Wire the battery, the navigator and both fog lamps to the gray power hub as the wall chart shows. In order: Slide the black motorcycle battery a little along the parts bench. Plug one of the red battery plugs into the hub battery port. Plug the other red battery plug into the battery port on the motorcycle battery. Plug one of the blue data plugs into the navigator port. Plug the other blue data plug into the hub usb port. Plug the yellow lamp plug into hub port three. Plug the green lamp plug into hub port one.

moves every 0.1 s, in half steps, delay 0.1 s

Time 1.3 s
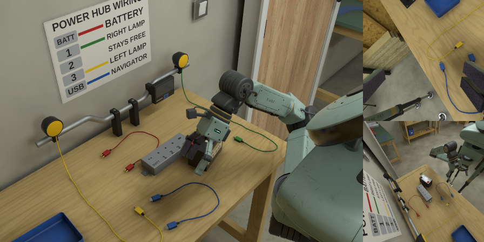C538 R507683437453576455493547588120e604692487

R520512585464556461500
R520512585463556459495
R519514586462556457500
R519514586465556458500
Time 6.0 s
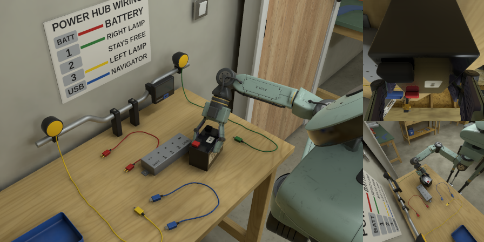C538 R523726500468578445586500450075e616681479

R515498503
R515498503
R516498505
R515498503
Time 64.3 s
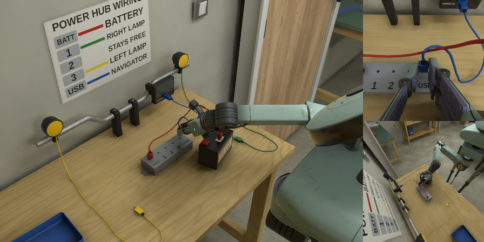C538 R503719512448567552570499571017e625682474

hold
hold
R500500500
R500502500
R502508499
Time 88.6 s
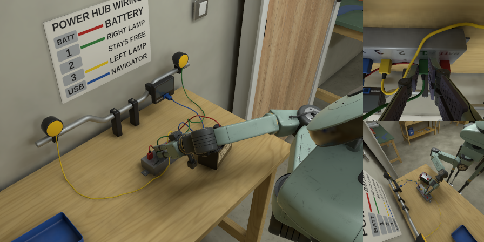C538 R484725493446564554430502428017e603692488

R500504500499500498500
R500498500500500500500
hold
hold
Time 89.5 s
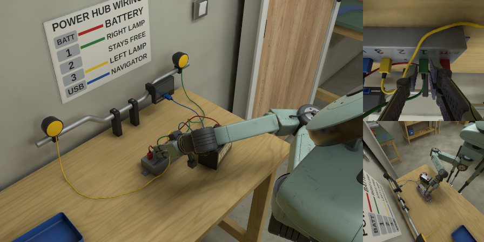C538 R484725493446565554430502428024e603692487

R502498499
R508490493
R514480485
R525468475
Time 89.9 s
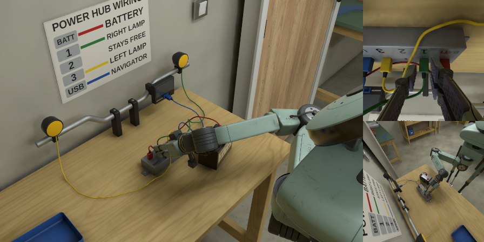C538 R485723492446565554430502428024e604690487

R531456466500500500505
R533444461499500498500
R530434460496500497518e513466486
R518424462493498495500e497462490
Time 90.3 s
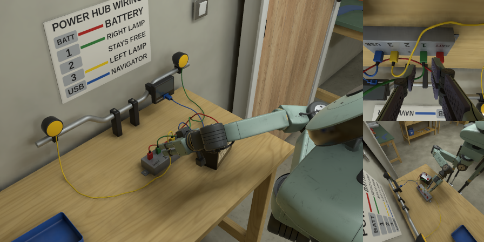C538 R492713485446565554430502428030e609684483

R505420468491496492523
R498424471490496490500
R495432475488498491512
R493452483492498493500
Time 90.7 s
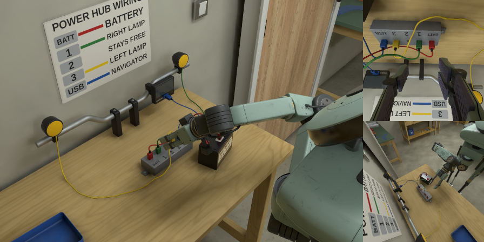C538 R493696478449572548432501427057e605674482

R495470491495498496500
R498484497
hold
hold
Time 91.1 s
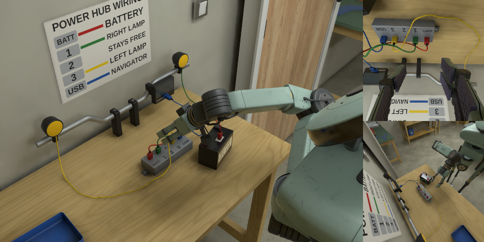C538 R493690476451575545433500426060e602671482

hold
hold
hold
hold
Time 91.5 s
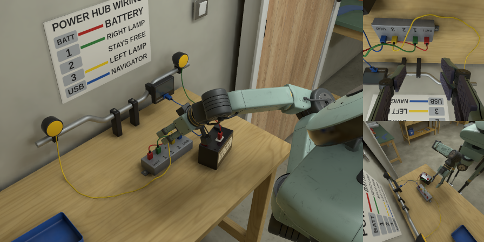C538 R493690476451575545433500426060e603671482

hold
hold
hold
hold
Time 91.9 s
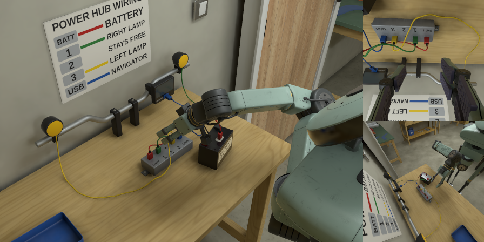C538 R493690476451575545433500426060e603671482

done
